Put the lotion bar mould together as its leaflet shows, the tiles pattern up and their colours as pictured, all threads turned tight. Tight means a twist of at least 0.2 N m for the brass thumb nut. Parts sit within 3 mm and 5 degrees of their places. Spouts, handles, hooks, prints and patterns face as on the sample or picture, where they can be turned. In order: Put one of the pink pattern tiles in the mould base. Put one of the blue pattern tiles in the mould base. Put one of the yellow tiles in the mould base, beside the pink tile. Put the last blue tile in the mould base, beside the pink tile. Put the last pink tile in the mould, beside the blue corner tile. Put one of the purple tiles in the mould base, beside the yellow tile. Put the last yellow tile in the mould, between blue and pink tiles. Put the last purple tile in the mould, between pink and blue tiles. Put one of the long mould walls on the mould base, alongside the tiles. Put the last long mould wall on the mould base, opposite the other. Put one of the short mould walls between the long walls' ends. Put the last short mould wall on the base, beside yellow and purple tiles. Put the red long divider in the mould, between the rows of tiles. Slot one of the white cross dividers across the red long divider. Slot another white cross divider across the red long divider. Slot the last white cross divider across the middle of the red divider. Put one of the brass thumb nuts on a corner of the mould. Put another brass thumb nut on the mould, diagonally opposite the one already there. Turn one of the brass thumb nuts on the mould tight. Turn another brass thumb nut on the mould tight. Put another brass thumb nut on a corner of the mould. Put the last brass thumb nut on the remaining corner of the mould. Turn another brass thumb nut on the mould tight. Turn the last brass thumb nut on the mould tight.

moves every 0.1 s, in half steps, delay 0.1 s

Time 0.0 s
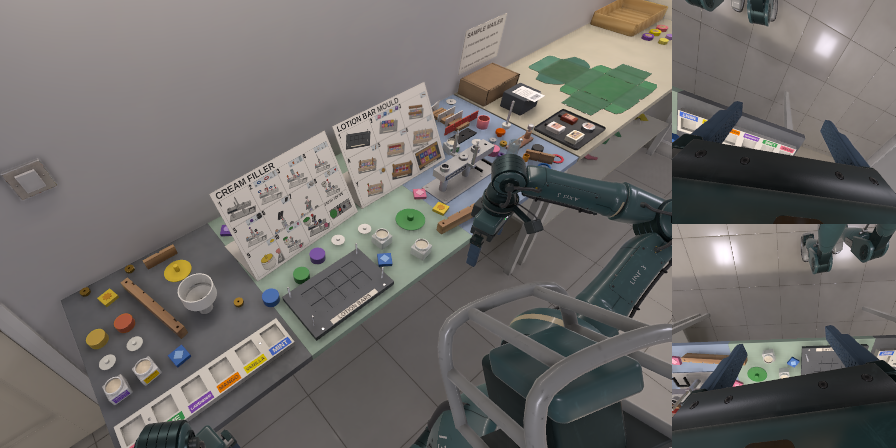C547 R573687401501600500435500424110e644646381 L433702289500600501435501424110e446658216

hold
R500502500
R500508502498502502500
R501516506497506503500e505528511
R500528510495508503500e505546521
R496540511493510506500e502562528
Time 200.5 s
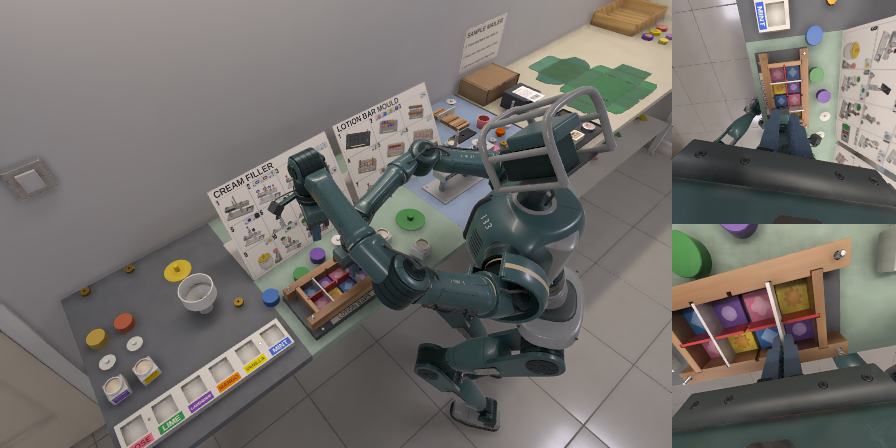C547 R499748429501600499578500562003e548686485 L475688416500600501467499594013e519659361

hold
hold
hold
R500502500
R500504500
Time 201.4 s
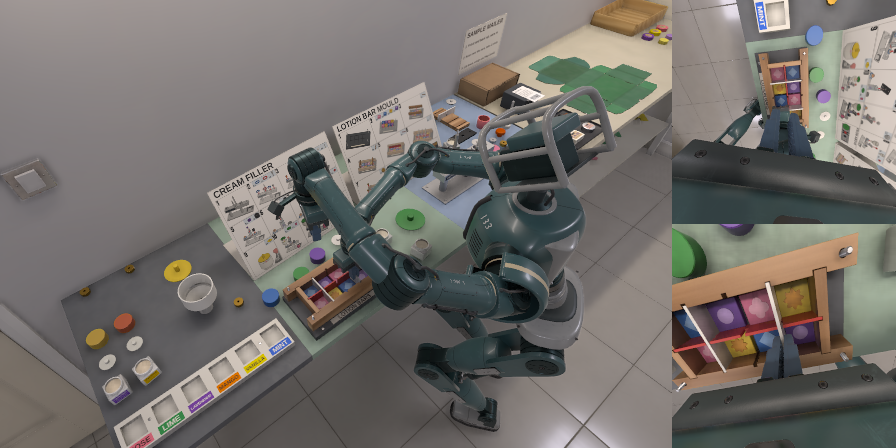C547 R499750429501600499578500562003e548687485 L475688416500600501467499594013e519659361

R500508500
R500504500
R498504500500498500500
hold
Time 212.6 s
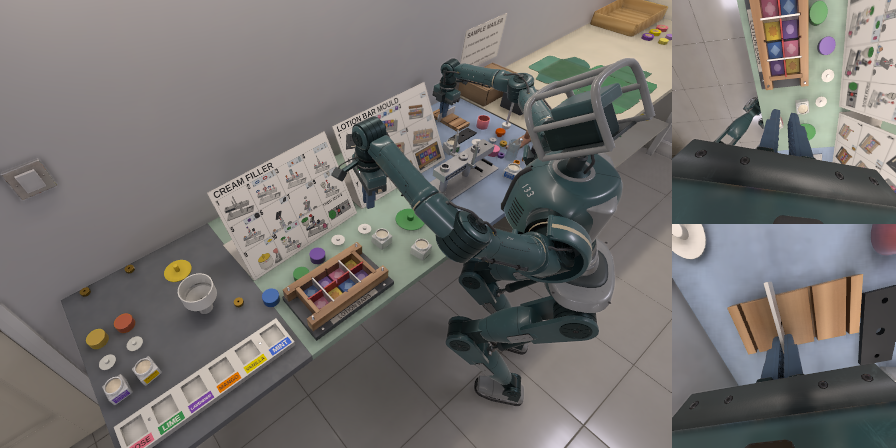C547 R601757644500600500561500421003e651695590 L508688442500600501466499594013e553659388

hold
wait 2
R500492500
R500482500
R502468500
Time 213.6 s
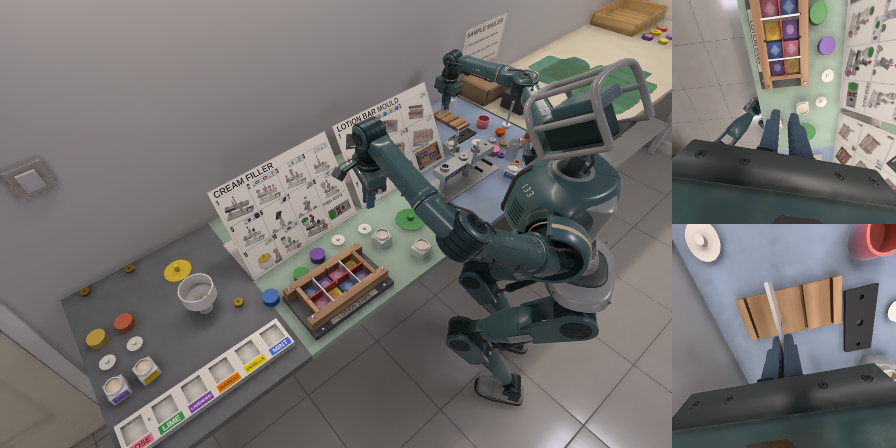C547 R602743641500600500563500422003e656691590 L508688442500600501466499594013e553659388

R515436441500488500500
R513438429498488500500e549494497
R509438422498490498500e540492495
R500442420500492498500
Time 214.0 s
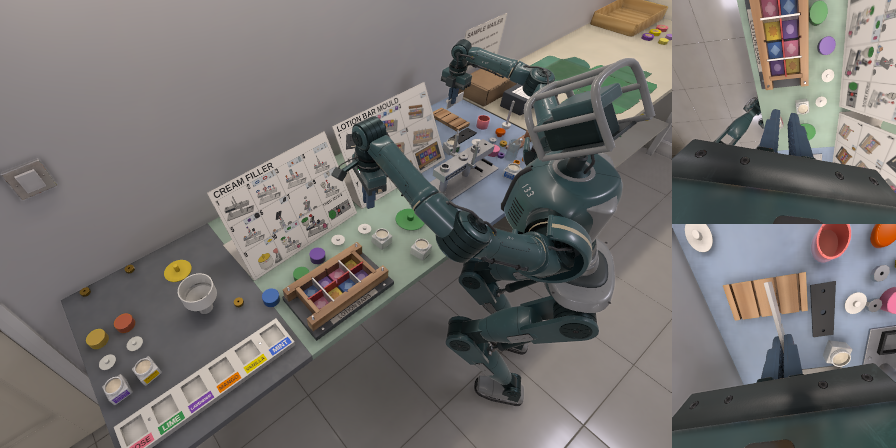C547 R604729626500600500569500428003e668689589 L508688442500600501466499594013e553659388

R489448416500494500500
R477452411
R471456410
R467456409
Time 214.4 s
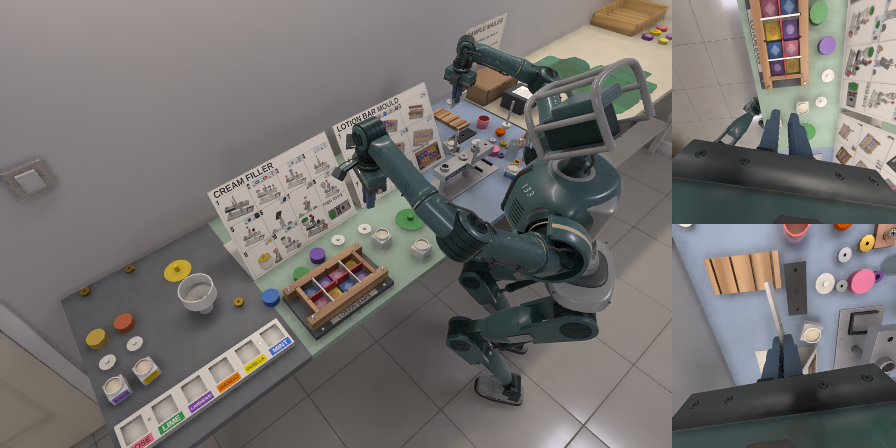C547 R601718607500600501571501430003e669688588 L508688442500600501466499594013e553659387

R466458407
R468458407498498498500
R466458407e470464495
R464462408498492500500e467458491
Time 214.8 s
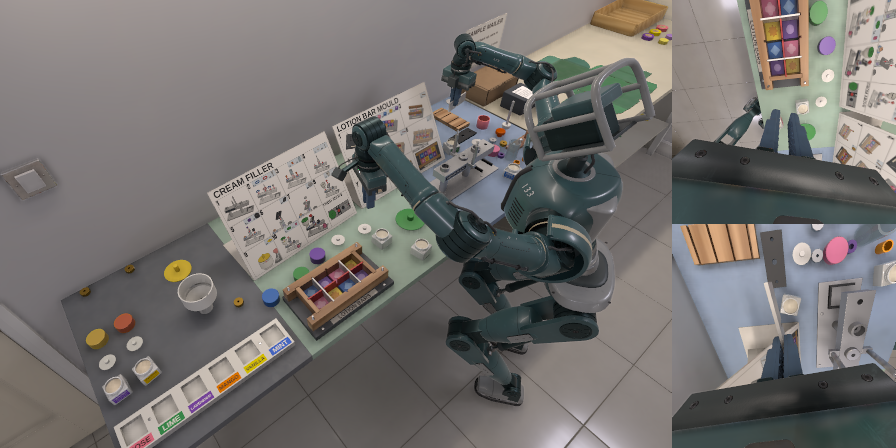C547 R594708587500600501572500430003e663681588 L508688442500600501466500594013e553659387

R464466408498484500500
R462474406498474500500
R458480405498468500500
R455482404500464500500
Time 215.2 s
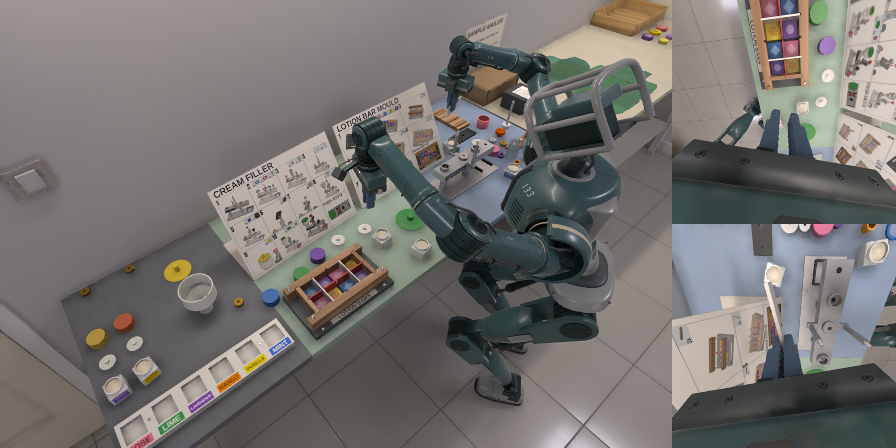C547 R585702566500600500583500444003e653673585 L508688442500600501466500594013e553659388

R456482405500462500500e443458476
R458482405498460500500e442458472
R458484407498462500500
R462486416500466500500
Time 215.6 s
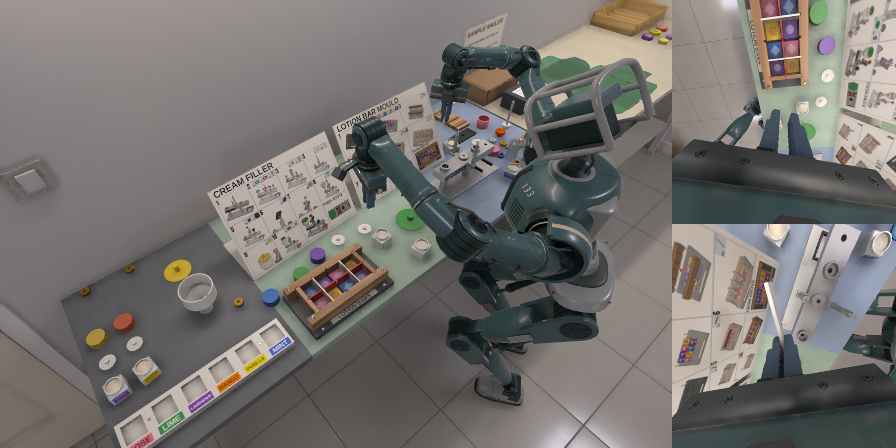C547 R576698545501600500596500471003e639664579 L508688442500600501466499594013e553659387

R467488428500470502500
R476490448498478502500
R487494470498488500500
R493498485
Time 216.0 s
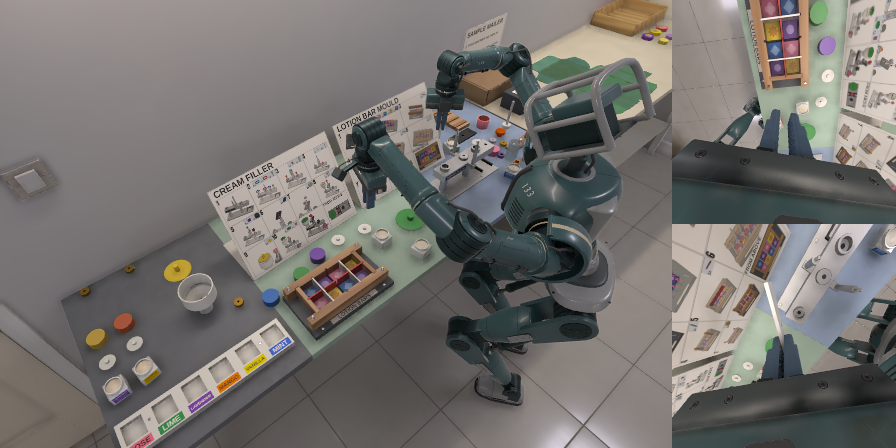C547 R571696533500600500599500488003e631660573 L508688442500600501466499594013e553659387

R497500497500498500500
hold
hold
hold
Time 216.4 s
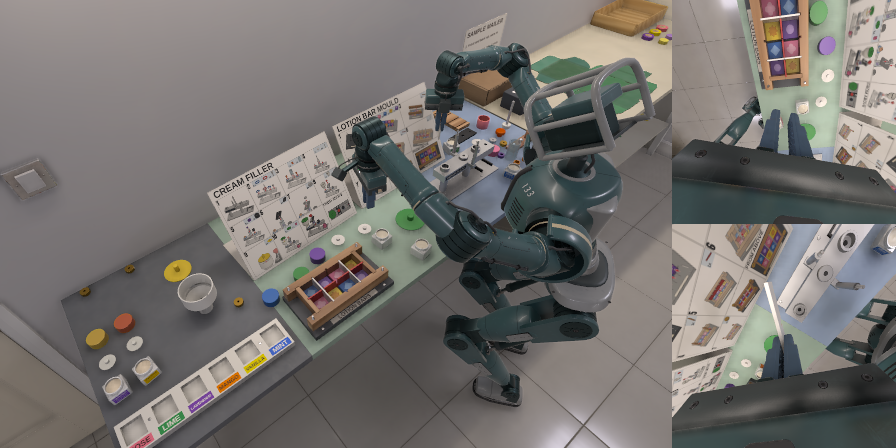C547 R571696532500600500599500489003e630660573 L508688442500600501466499594013e553659387

R500500500 B502503500
B505507500
B508513500
B510517500
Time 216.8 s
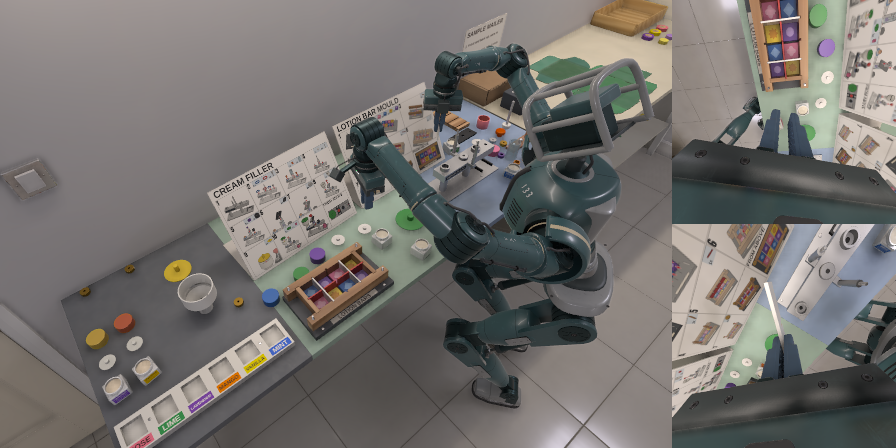C547 R568696530500600500599500489003e628660571 L505688440500600501466500594013e550659385

B513522500
B516526500
B518529500
B519531500
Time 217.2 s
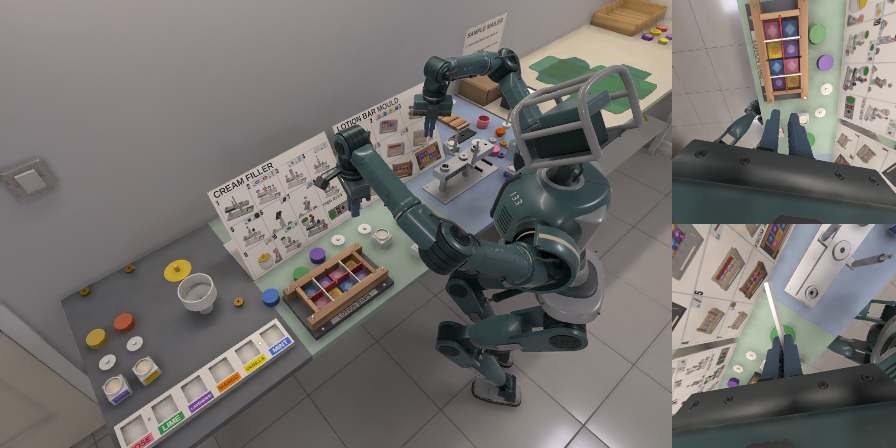C547 R557696522500600500599500489003e617660563 L495688432500600501466499594013e540659377

B520533500
B521535499
B522536499
B522536500
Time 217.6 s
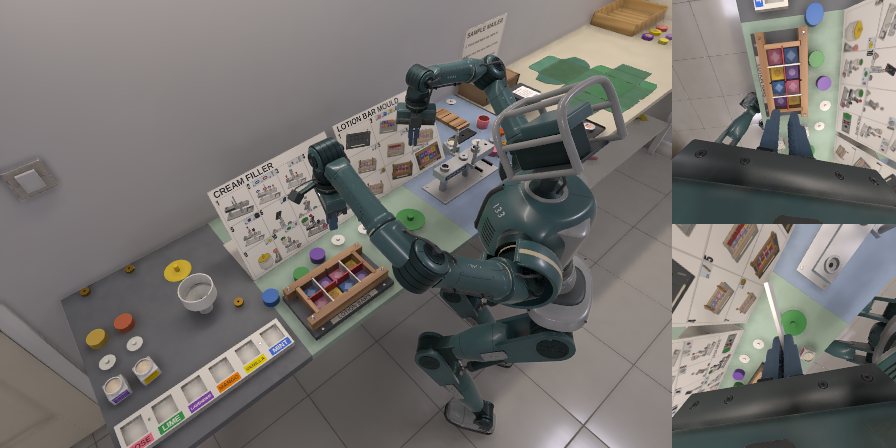C547 R543696511500600500599500489003e603660552 L481688421500600501467499594013e525659367

B522535500
B520533500
B519531500
B518529500
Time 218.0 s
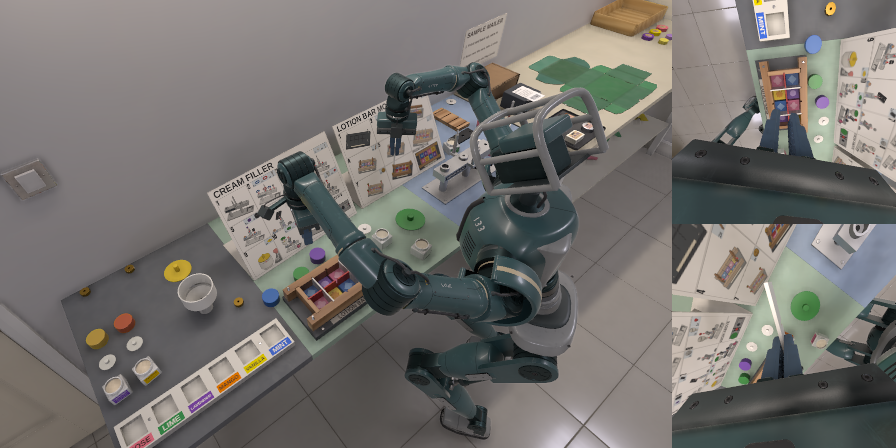C547 R529696501500600500599500489003e589660542 L467688411500600501467499594013e511659356

B516526500
R500500500 B513521500
B510517500
B507512500
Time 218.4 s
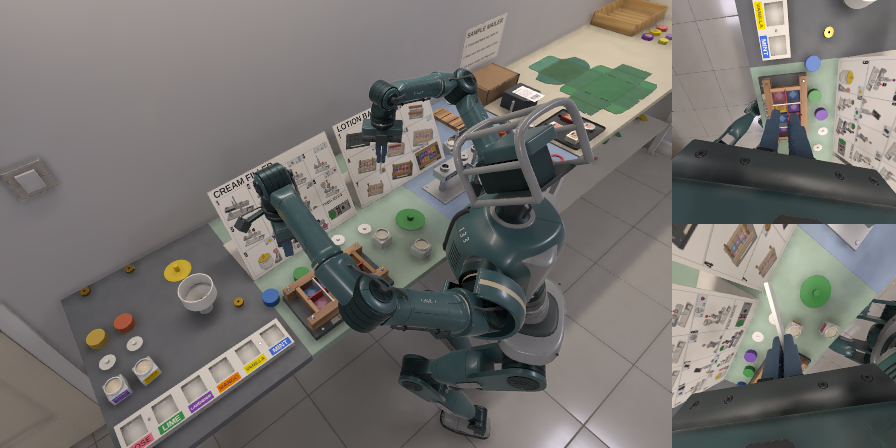C547 R520696494500600500599500489003e580660535 L457688404500600501467499594013e502659349

B504507500
hold
hold
hold
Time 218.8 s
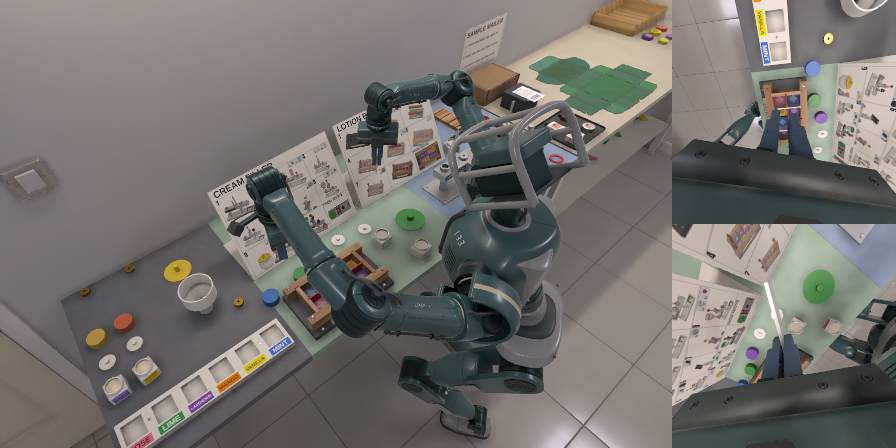C547 R518696492500600500599500489003e578660533 L456688402500600501467499594013e500659348

hold
R500500498
R495506489500496500500
R491514478500492500500
R482524457500486500500
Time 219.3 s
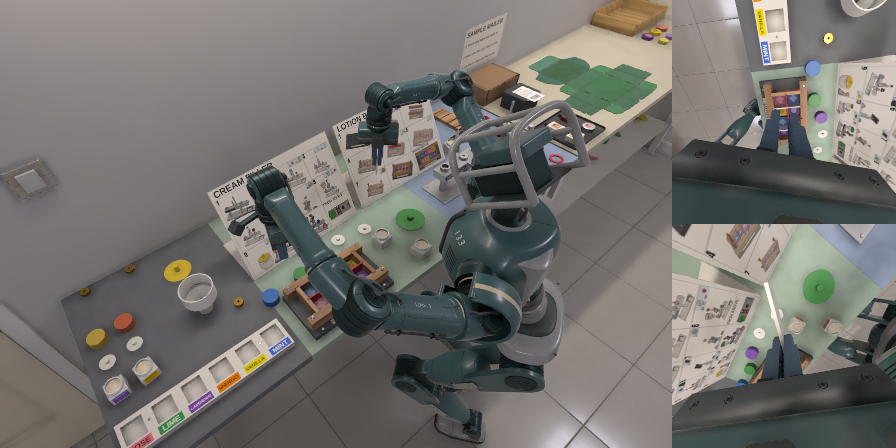C547 R518697491500600500600500491003e576660533 L456688402500600501467499594013e501659348

R474534438500480500500
R466544424500476500500
R464548414500474500500
R463548412500472500500
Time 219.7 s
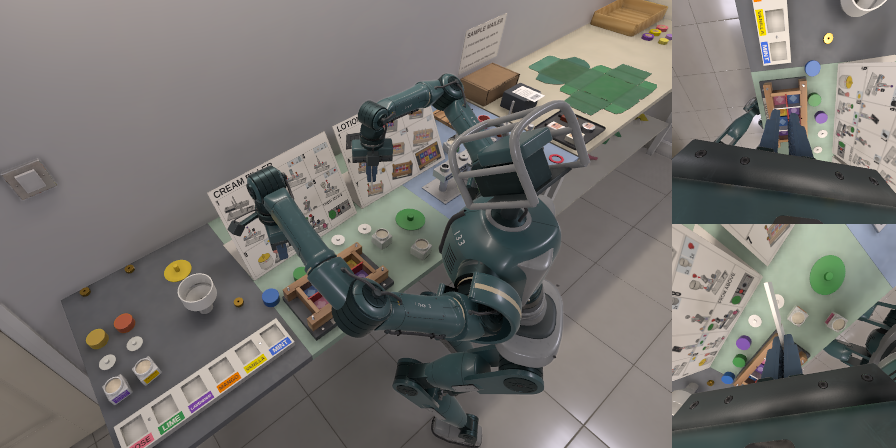C547 R512705476500600500600500507003e564661525 L456688402500600501467499594013e500659348

R463550412498472502500
R463550412498472502500
R463550412500472500500
R463550412500474500500
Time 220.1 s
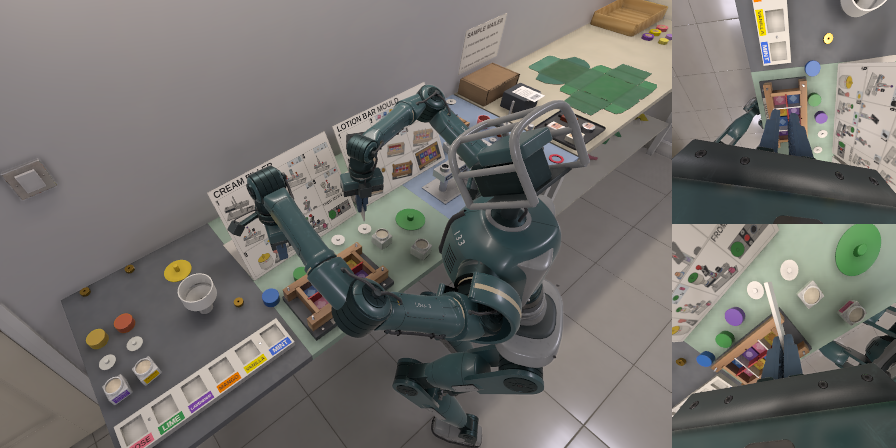C547 R504716457500600500596500528003e549664513 L456688402500600501467499594013e500659348

R463550412500472500500
R464548414500472500500
R464548416498474502500
R467550419498474502500
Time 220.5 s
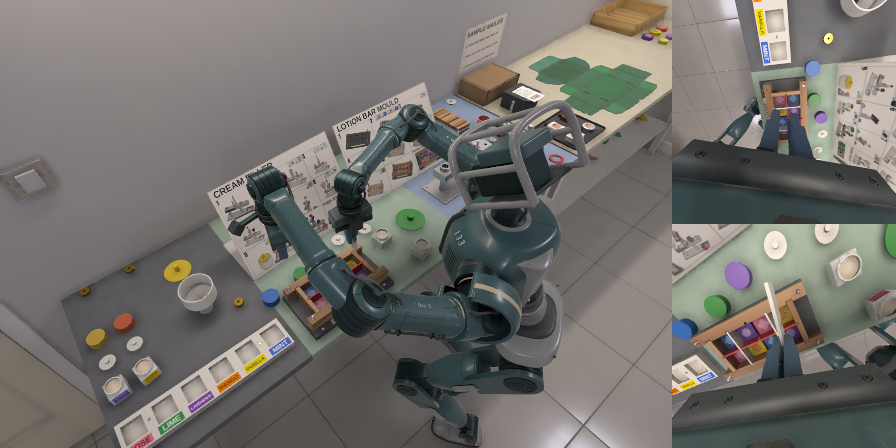C547 R496727437501600500588499548003e537670496 L456688402500600501467499594013e501659348

R469550427500476500500
R477548444500482500500
R483542463500488502500
R492528481
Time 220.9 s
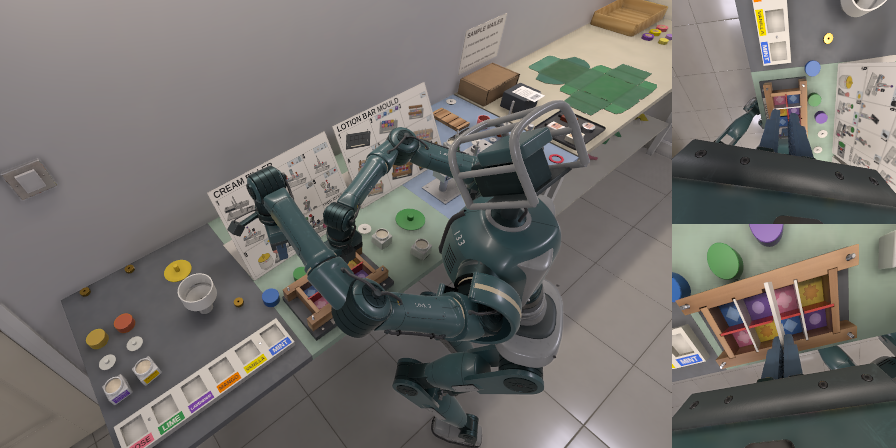C547 R490738422501600500579499562003e532678483 L456688402500600501467499594013e500659348

R497516495
R498508502
hold
hold
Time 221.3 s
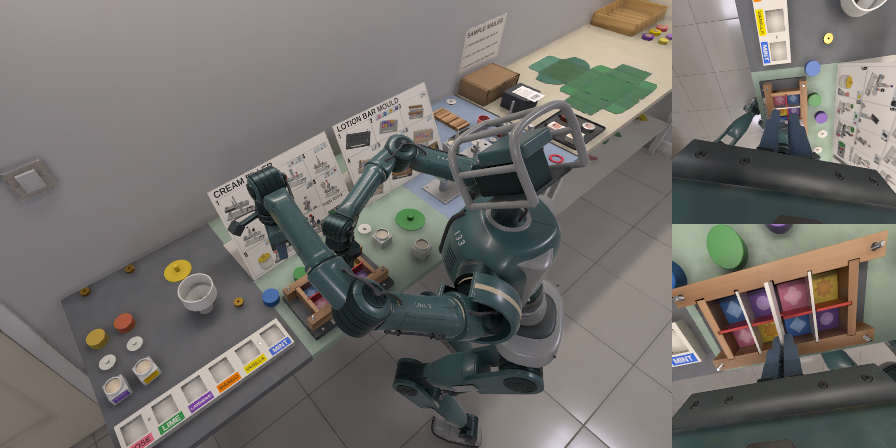C547 R489742421500600500578500562003e531679482 L456688402500600501467499594013e500659348

hold
R500502500
R500504500
R500508498
R502512498
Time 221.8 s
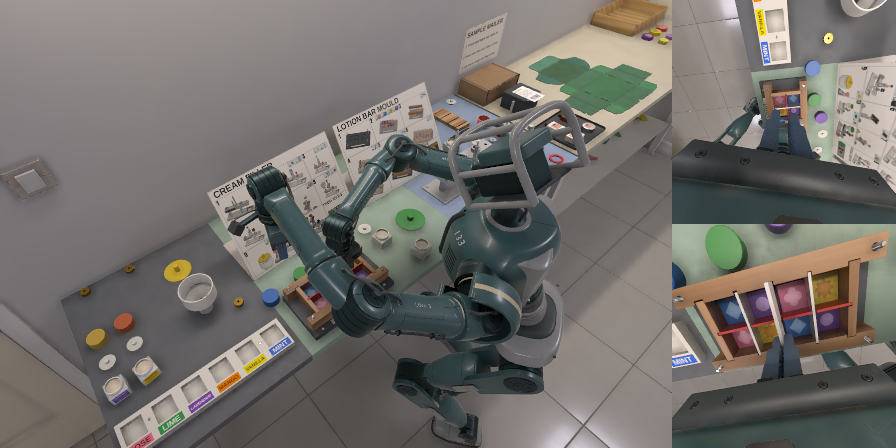C547 R489743421500600500578500562003e531679482 L456688402500600501467499594013e500659348

R502514500
R500514502
R500510502
R500506500
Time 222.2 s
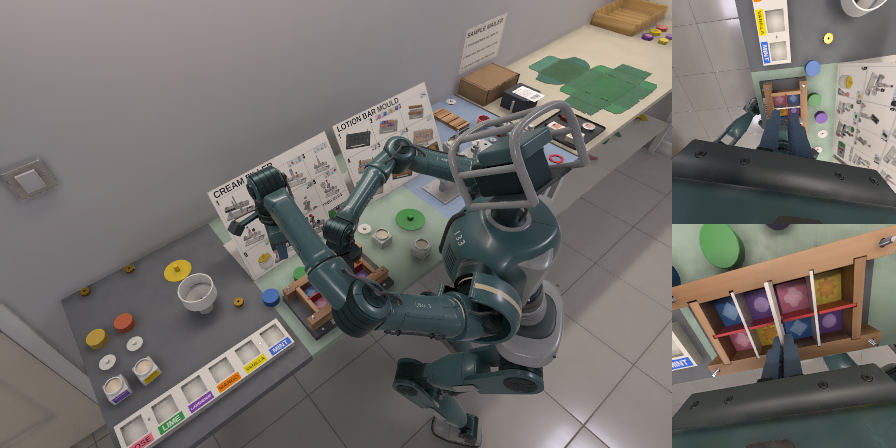C547 R489745421500600500578500562003e531680482 L456688402500600501467499594013e500659348

hold
hold
hold
R500506500
R500512500
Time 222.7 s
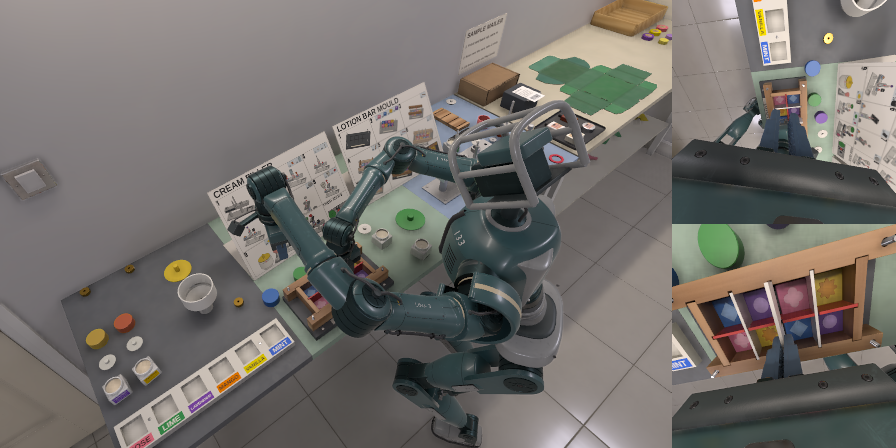C547 R489746421500600500578500562003e531681482 L456688402500600501467499594013e500659348

R500516500
R500518500
R500514500
R500508500
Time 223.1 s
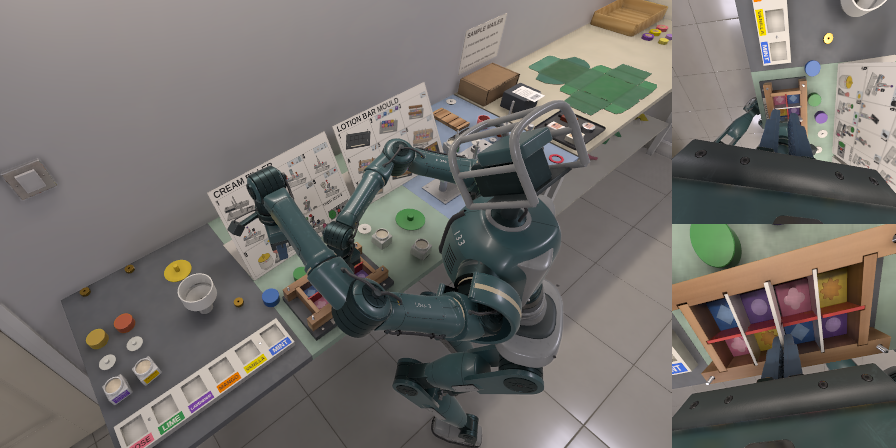C547 R489750421500600500578500562003e530683482 L456688402500600501467499594013e500659348

R500504500
hold
hold
R500502500
R500504500
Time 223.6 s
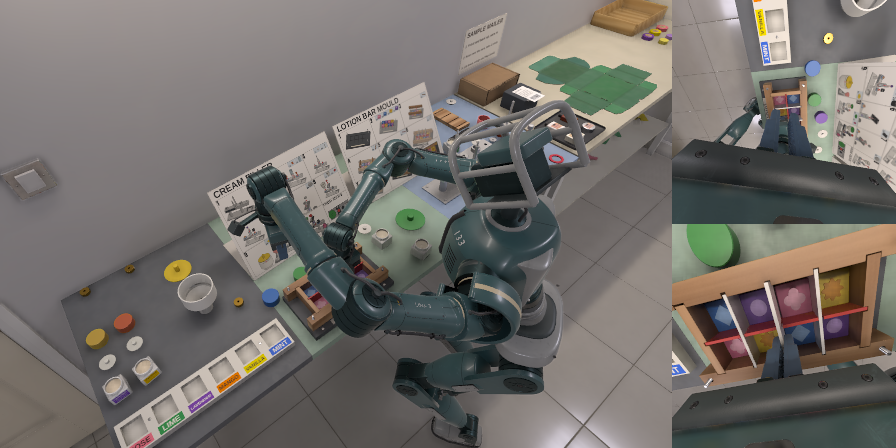C547 R489750421500600500578500562003e530683482 L456688402500600501467499594013e500659348

R500508500
R500510500
R500512500
R500512500
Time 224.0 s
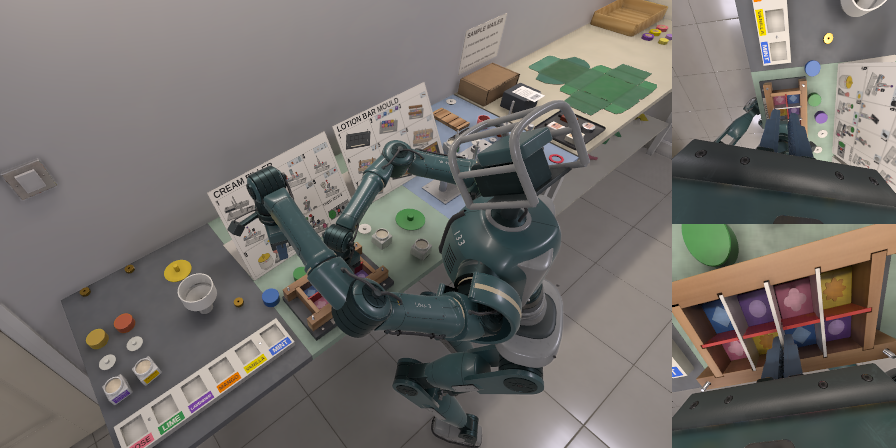C547 R489753421500600500578500562003e530684482 L456688402500600501467499594013e500659348

R500508500
R500504500
hold
hold
R500500500500500500510
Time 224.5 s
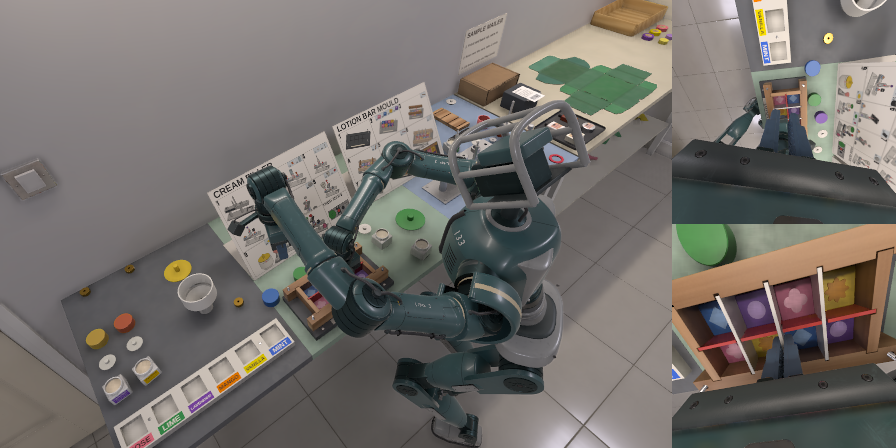C547 R489754421500600500578500562003e530685482 L456688402500600501467499594013e500659348

hold
hold
hold
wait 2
R500486500
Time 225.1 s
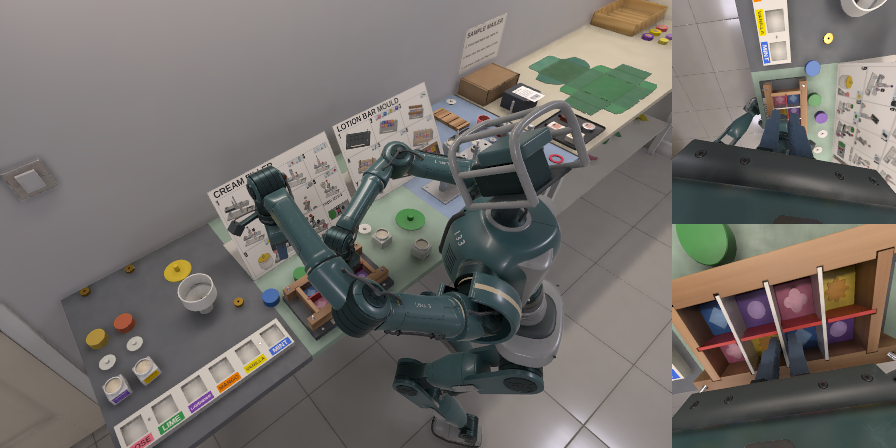C547 R489754421500600500578500562013e530685482 L456688402500600501467499594013e500659348

R500472500
R500462500
R500456500
R500458500
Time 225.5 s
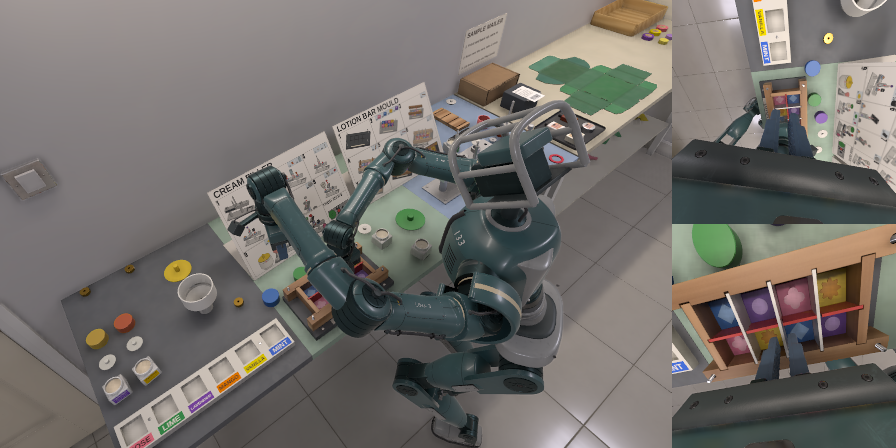C547 R489746421500600500578500562013e531681482 L456688402500600501467499594013e500659348

R500470500
R500484500
R500494500
hold
